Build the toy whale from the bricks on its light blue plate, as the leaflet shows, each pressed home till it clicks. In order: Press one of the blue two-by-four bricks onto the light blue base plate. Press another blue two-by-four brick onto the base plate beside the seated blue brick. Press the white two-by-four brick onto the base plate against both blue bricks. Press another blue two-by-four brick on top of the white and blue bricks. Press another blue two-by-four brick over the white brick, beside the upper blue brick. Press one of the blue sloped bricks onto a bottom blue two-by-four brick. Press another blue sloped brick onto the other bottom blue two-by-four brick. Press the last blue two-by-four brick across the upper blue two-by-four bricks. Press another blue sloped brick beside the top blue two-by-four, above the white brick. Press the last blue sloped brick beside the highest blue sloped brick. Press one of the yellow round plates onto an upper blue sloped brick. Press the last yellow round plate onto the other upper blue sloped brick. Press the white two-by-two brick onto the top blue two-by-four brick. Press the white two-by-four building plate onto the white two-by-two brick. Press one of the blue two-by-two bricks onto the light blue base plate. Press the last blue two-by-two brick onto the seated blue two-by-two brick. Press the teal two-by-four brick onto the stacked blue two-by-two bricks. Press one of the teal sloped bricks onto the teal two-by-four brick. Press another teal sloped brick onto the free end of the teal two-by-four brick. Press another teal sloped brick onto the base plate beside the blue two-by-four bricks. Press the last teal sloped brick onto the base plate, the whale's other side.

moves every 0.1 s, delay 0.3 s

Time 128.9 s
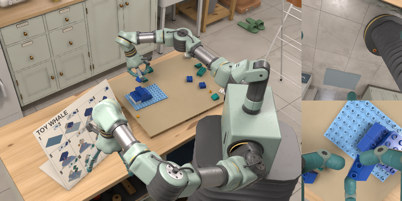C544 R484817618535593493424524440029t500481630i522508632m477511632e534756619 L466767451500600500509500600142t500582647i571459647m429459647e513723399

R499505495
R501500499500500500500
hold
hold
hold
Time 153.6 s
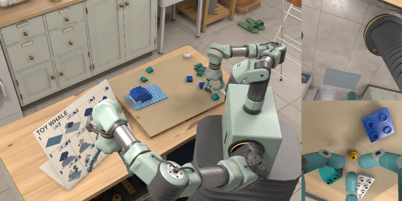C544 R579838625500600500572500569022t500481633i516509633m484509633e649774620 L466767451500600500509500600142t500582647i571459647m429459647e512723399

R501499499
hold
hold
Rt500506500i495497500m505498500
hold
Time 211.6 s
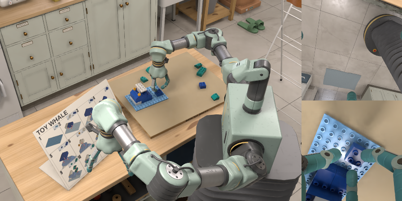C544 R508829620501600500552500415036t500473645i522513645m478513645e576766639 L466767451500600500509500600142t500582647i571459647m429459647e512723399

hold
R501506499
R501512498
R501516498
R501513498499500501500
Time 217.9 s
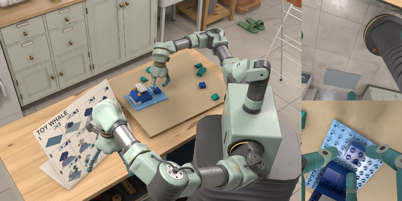C544 R507827622493599511551513415047t500469647i528515647m472515647e578766639 L466767451500600500509500600142t500582647i571459647m429459647e512723399

R500502499500525499500t500512500i488494500m511494500
R500501499500525500500t500504498i494497497m506497497e490500499
R501501499500525500500t500514494i483491491m517491491
R501501499500526500500t500503499i496498498m504498498
R501501499500526500500t500510496i487493494m513493494
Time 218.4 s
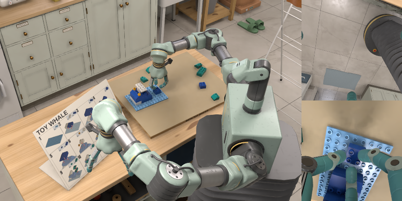C544 R507828622498599512522512403017t500484646i514508646m485508646e575767639 L466767451500600500509500600142t500582647i571459647m429459647e512723399

R500501499500525500500t500516491i480489486m519489486
R501502499500523500500t500498502i502501502m498502502
R501503499500516500500
R501504499t500494503i506504504m494504504
R501504499
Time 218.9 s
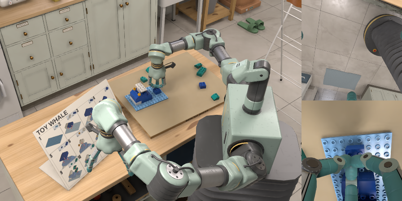C544 R507830622503599511480512403000t500491644i507503643m493504643e572767638 L466767451500600500509500600142t500582647i571459647m429459647e512723399

R501505499
R502509499i503502502m497502502
R502513499i504503502m496503503
R502516499500500499500i505504503m495504504
R502516500i507505504m493505505
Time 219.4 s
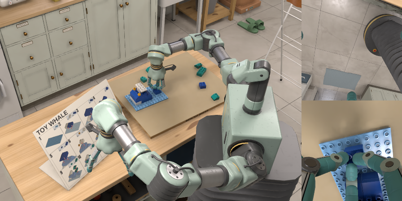C544 R507832622503599512476512404006t500486646i508504644m492504644e572768638 L467767450500600500509500600142t500582647i571459647m429459647e512723399

R502516501i508506505m491506506
Ri509508506m489508507
R503510502t500501500i510509507m488509507
R503504502i511511507m487511508
R502498502t500502500i512511508m485511508
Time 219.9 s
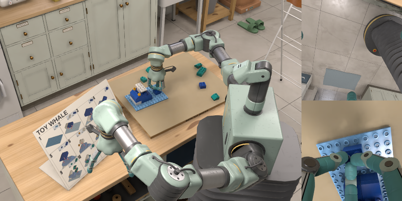C544 R507832622502599512475512404004t500485646i508502643m494502643e572769638 L467767450500600500509500600142t500582647i571459647m429459647e512723399

R502492501i513511507m484511508
R502486499i513510507m483510508
R503484498t500499500i512508505m485509506
R502486498i504502501m498501500
Ri494495497m507495496
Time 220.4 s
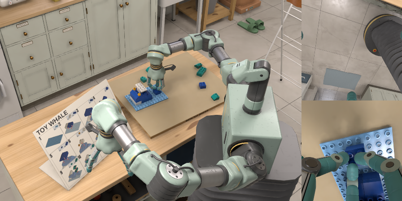C544 R507829623504599511476512404023t500487646i518513650m480513651e572768638 L466768451500600500509500600142t500582647i571459647m429459647e512723399

Ri492493496m509493496
Rm507495497
Ri496497498
R503499499t500496500i502501499m498501499
R510498501500499500500t500487500i510506499m490506499
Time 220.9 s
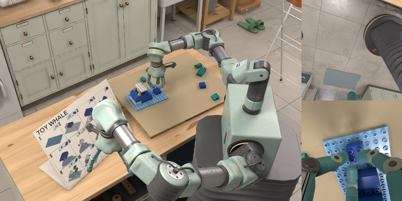C544 R507827622504599511476512404015t500486646i514508647m486508647e572767638 L466767451500600500509500600142t500582647i571459647m429459647e512723399

R520499504500498500500t500482500i516509500m485509500
R534499508499495501500i513507500
R546500510498492501500
R557499513497488501500
R564499515496486500500
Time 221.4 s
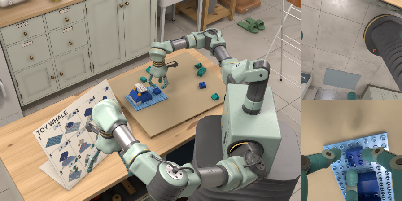C544 R512827624503599511479512403044t500469647i526515647m475515647e578766639 L466767451500600500509500600142t500582647i571459647m429459647e512723399

R567500516495484500500e572491497
R568500516495484500500e572493491
R567501516495484500500e571495486
R566501515496485500500
R561502514497487500500
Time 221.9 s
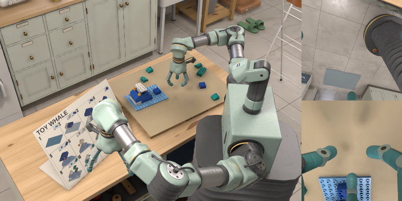C544 R542828631500600505502505400050t500467646i529516647m472517647e609763639 L466767451500600500509500600142t500582647i571459647m429459647e512723399

R554504512498489500500
R542506509498493499500
R529508506499496499500
R515506504
hold
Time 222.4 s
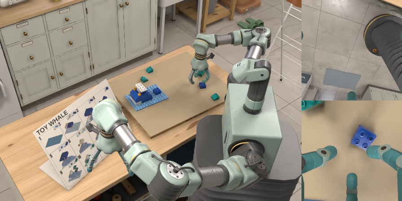C544 R566830637500600500519500402050t500467646i529516647m472517647e634759630 L467767451500600500509500600142t500582647i571459647m429459647e512723399

R502499500
hold
hold
R501505499
R500512499
R499516499
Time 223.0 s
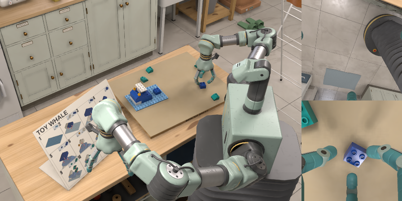C544 R569831638500600500520500402050t500467646i529516647m472517647e637759629 L466767451500600500509500600142t500582647i571459647m429459647e512723399

R500514499
hold
R501502499
R501499499
hold
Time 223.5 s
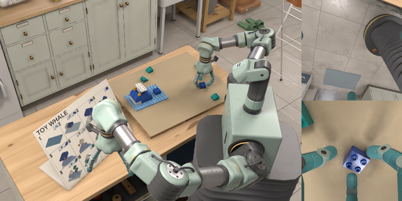C544 R568837638500600500520500402050t500467646i529516647m472517647e636760629 L466767451500600500509500600142t500582647i571459647m429459647e512723399

hold
Rt500504500i496498500m504497500
Rt500511500i491495500m509494500
Rt500503499i496498499m505497498
R501498499501500501500t500502500i498499500m503499500
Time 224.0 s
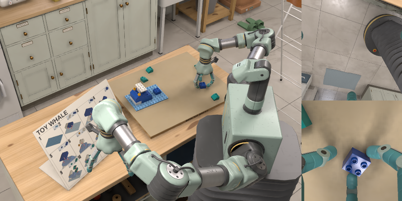C544 R568837638500600500520500402048t500468646i528516646m472516647e636760629 L466767451500600500509500600142t500582647i571459647m429459647e512723399

Rt500501500i498499500m502499500
Rt500506499i493496498m507496498
Rt500510497i488493495m513493495
Rt500510496i486492494m514492493
R501499499499500500500e498504501
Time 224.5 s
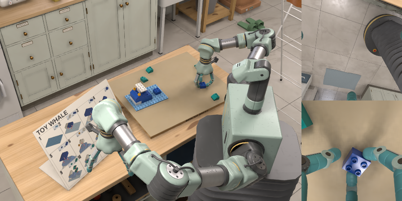C544 R568837638500600501520501402034t500475646i523512647m478512647e636760629 L466767451500600500509500600142t500582647i571459647m429459647e512723399

R500497499i486496495
R497490498m513497495
R491482497
R476478493500498499500
R460479489500495499500
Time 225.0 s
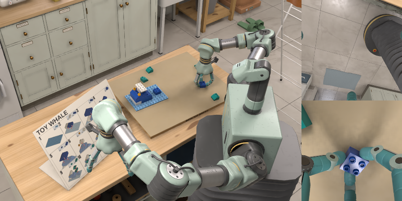C544 R568836638500600500519500402027t500482644i522509646m479508645e636761629 L466767451500600500509500600142t500582647i571459647m429459647e512723399

R443484485500491500500t500503499
R435488483500489500500
R431491482500487500500
R431491482500487500500
R432492482499486501500
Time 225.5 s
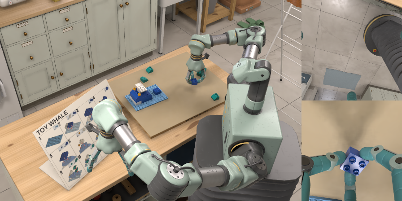C544 R547829633500600500530500405027t500481644i522509646m479508645e620760636 L466767451500600500509500600142t500582647i571459647m429459647e512723399

R433492482500487501500
R437494483500488501500
R443497484500491500500e438508497
R456501488500494501500e451505495
R470505491e466503495
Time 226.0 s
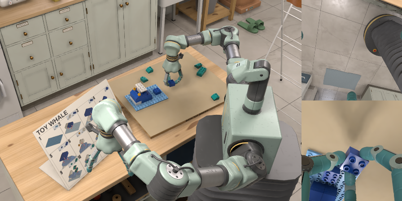C544 R517826626500600499548499412027t500481644i522509646m479508645e589765640 L466767451500600500509500600142t500582647i571459647m429459647e512723399

R485504495
Rm514498495
Ri486497495
hold
R501499499
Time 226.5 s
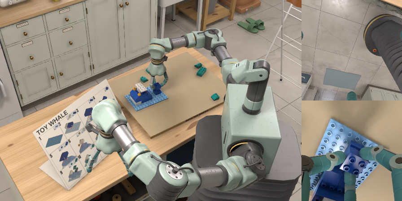C544 R506828623500600499551499414027t500481644i522509646m479509645e575767639 L466767451500600500509500600142t500582647i571459647m429459647e512723399

Ri485497494
hold
R501501498499499498500
R501505497498499496500
R501507496498499495500
R501506498
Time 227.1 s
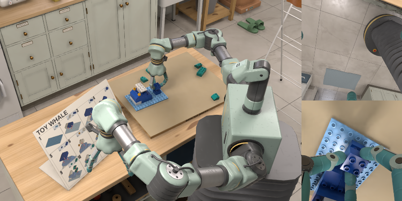C544 R506828623500600499551499414027t500482644i522509646m480509646e575767639 L466767451500600500509500600142t500582647i571459647m429459647e512723399

hold
R500500499
R501499498i485497494
R502500498
hold
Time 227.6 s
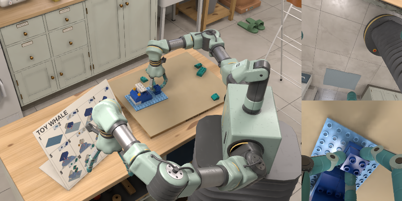C544 R506831622504600497552495415027t500482644i522509646m480509646e573767638 L466767451500600500509500600142t500582647i571459647m429459647e512723399

R503500499
R502500500
hold
R501501499i485498494
hold
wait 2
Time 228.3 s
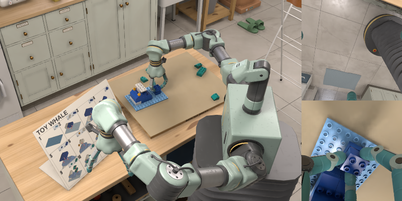C544 R506831622504600497552496415027t500482644i522509645m479509646e573768638 L466767451500600500509500600142t500582647i571459647m429459647e512723399

R501500500t500501500i492499498m507498498
Rt500499500i500499500m501500500
R500500500t500498500i501501500m499501500
R500499501t500497500i502501500m498501500
Rt500496500i503502500m497502500
Rt500492501i506505500m494505500
R501495500t500491502i504505501
R501492499t500492502m496504501
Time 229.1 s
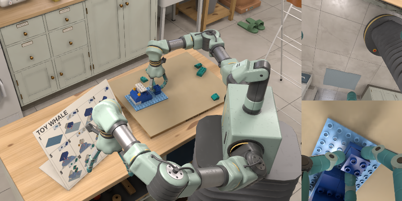C544 R506831622505600497552495415032t500479644i524511646m477510646e572768638 L466767451500600500509500600142t500582647i571459647m429459647e512723399

R501485499501500501500t500495501
R501479498503500503500i500501500
R501477496508500507500t500498501m500501500
R501481493513499509500
R501488493511499508500t500499500
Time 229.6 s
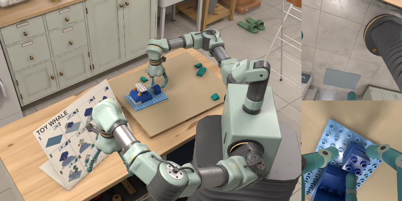C544 R506828623504600498552496415048t500469646i528516647m472516647e573767638 L466767451500600500509500600142t500582647i571459647m429459647e512723399

hold
R501497498
hold
hold
R501500499500493500500t500504500i496498500m504498500
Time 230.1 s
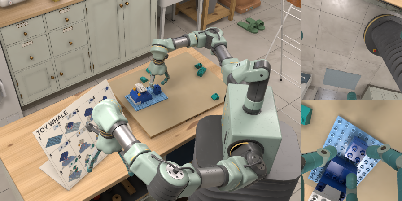C544 R505822621494599510552512416050t500467646i528516647m472516647e576765639 L466767451500600500509500600142t500582647i571459647m429459647e512723399

R501500499500486500500t500511500i490494500m511494500
R502501499500480500500t500511500i490494500
R502501499500479500500t500511500i489494500m511494500
R502501499500479500500t500504500i497499499m502499499
R501501499500479500500t500508497i489494495m511493495
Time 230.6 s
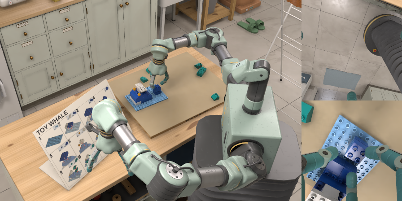C544 R505823621493599509563512423032t500476646i521512647m480512647e577765639 L466767451500600500509500600142t500582647i571459647m429459647e512723399

R501500499500479500500t500503500i497498500m503498500
R501500500500479501500t500503501m502499501
R501500500500479501500t500501502i500500502m500500502
R501501499500479501500t500507497i491495495m510494495
R501501499500479500500t500517490i478487485m522487485
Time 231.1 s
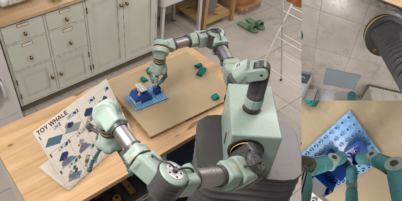C544 R505824621490599507584512447014t500484646i513507646m487507646e579765639 L466767451500600500509500600142t500582647i571459647m429459647e512723399

R501501499500480500500t500500501i501501501m498501501
R501502499500486500500
R501503499
R501504499t500498501
R501505499i502501501
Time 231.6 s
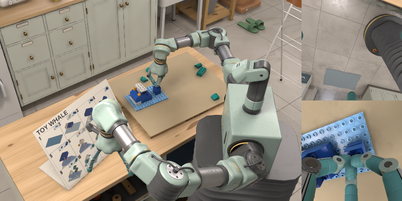C544 R505825621489599503596512473002t500489645i508504644m492504644e580766639 L466767451500600500509500600142t500582647i571459647m429459647e512723399

R502510499
R502514500m497502502
R502517500i503502503
R501517501i505503503m494504504
R501516500i507505505m492505506
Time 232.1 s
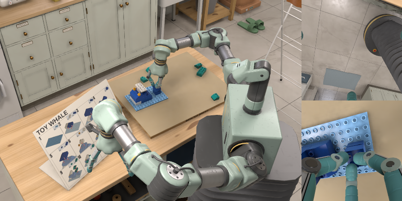C544 R506827621488599503596512477006t500486647i509505644m492504644e580766639 L466767450500600500509500600142t500582647i571459647m429459647e512723399

Ri509507506m490507507
R501509502i510508507m488507508
R501504502i511509507m486508509
R502498502i512510507m484509509
R502492501i513509507m482509509
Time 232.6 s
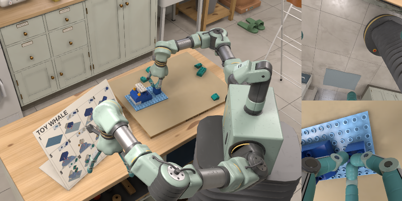C544 R505828621487599503596513477003t500486647i507502643m495503642e580766639 L467767450500600500509500600142t500582647i571459647m429459647e512723399

R503487500i514509506m482508508
R503483499m483507506
R503486499i505502501
Ri495496497m506497497
Ri492494496m511495495
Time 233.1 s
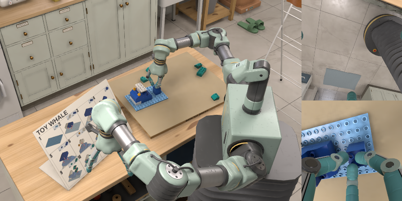C544 R505825622488599503597512477022t500486647i518511650m481511651e580766639 L466768451500600500509500600142t500582647i571459647m429459647e512723399

hold
Rm505497497
R502499499t500496500i502501500m499500499
R509499503500497500500t500488500i510506500m491505500
R518500509500494499500t500482500i515509500m485509500
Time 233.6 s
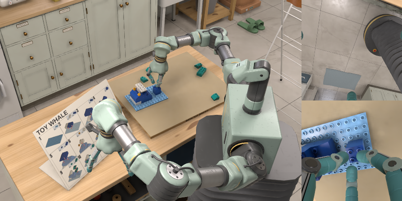C544 R506822622488599503596512476014t500486647i513508647m486508647e580765639 L466767451500600500509500600142t500582647i571459647m429459647e512723399

R530501518500487499500
R539503524500480498500
R549504530500472498500
R555504533500465497500
R557504535500460496500e549498496
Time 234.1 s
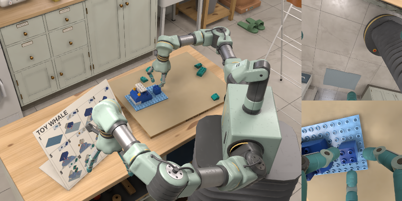C544 R512823626489599502598511486046t500468647i526515647m474515647e590764640 L466767451500600500509500600142t500582647i571459647m429459647e512723399

R557504535501457496500e545498494
R556504535502456496500e542498493
R556503535502456497500
R557504535502458497500
R558506534503460497500
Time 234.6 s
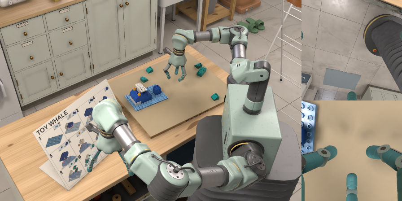C544 R536826641494600497591506540049t500467647i528516647m472517647e612763638 L466768451500600500509500600142t500582647i571459647m429459647e513723399

R554506532503467498500
R546506528503474499500e525494490
R535508521501483499500e516497493
R525509514501489499500e509500496
R514507507e505502498
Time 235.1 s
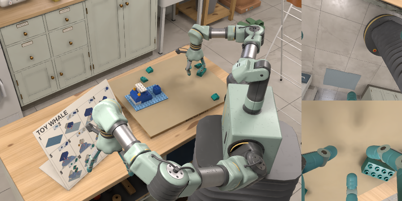C544 R560828656499600499554501584049t500467647i528516647m472517647e628758633 L466767451500600500509500600142t500582647i571459647m429459647e512723399

Re500500500
hold
R501498499
hold
R501499499500501500500
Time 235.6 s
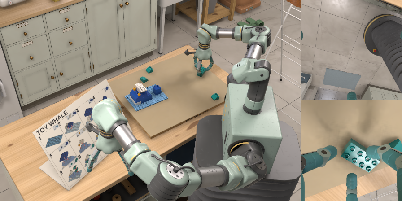C544 R569831662501600500542500591049t500467647i528516647m472517647e631758632 L466767451500600500509500600142t500582647i571459647m429459647e512723399

R500505499500505500500
R498511500500510501500
R498514500500509501500
R499513500
R501508499
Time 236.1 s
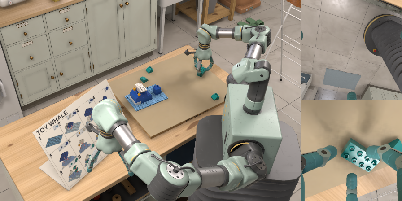C544 R569832662501600500545500589049t500467647i528516647m472517647e630758632 L466767451500600500509500600142t500582647i571459647m429459647e512723399

hold
hold
hold
Rt500509500i492495500m507496500
Rt500503499i497498499m503498499
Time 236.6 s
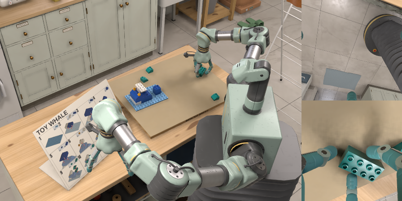C544 R568837662500600500551500586049t500467647i528516647m472517647e630760632 L466767451500600500509500600142t500582647i571459647m429459647e512723399

R501498499499500500500t500507498i492495497m508495497
Rt500505500i495497500m504497500
R501498499499500501500t500504501i497498501m502499501
Rt500503501i502502501m498502501
Rt500501499i496499498m504499499
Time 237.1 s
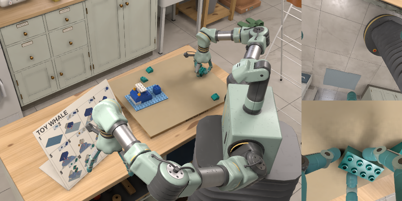C544 R568837662500600499551501586035t500475646i522512646m477512646e630760632 L466767451500600500509500600142t500582647i571459647m429459647e512723399

Rt500505497i491495496m509495496
R500499499501500499500t500509496i486492494m514492494
R500498498
R497490496m513494495e498501501
R494482493501499500500
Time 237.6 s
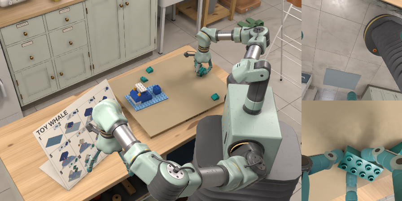C544 R568837662499600499551501586031t500478646i521511646m478512646e630760632 L466767451500600500509500600142t500582647i571459647m429459647e512723399

R482476485501495500500
R470477476500489500500t500507497
R456481466500480500500
R449485461500474500500
R445488458500468500500
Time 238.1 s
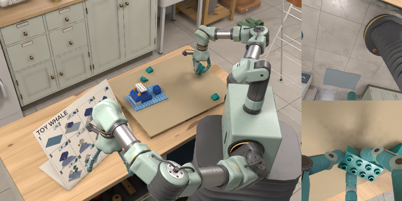C544 R562831658500600500546500589030t500479645i521511646m478511646e628759633 L467767451500600500509500600142t500582647i571459647m429459647e512723399

R445489458500465500500
R445489457500464500500
R445488457500464500500
R445488457499465500500
R446489458499467500500
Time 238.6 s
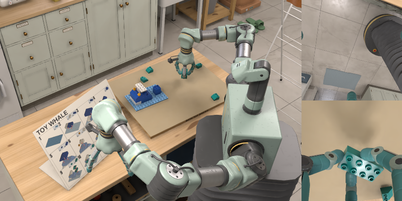C544 R539825640500600500500500600030t500479645i521511646m478511646e609760639 L466768451500600500509500600142t500582647i571459647m429459647e512723399

R450492461500472500500i487495494m513495495
R455495465500478501500e444510497
R466499472500486501500e455506495
R476503480500492501500
R488504489
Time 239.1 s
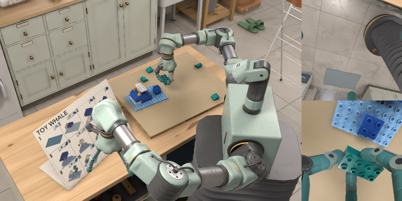C544 R515822623501600500455500589030t500479645i521511646m478512646e584766640 L466767451500600500509500600142t500582647i571459647m429459647e512723399

hold
hold
R502498499500500500500
hold
R501498499
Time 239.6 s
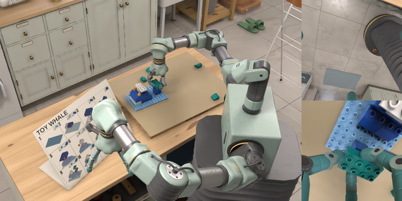C544 R509823618500600500448500586030t500479645i521511646m478512646e576767639 L466767451500600500509500600142t500582647i571459647m429459647e512723399

R500499499
R501502499501500500500
R501504499501501499500
R501504499
R500502499
hold
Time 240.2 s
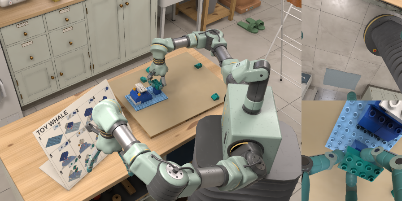C544 R509824618501600501449500586030t500479645i521511646m478512646e576768639 L466767451500600500509500600142t500582647i571459647m429459647e512723399

R501500498
hold
R502500498
hold
R503500499
hold
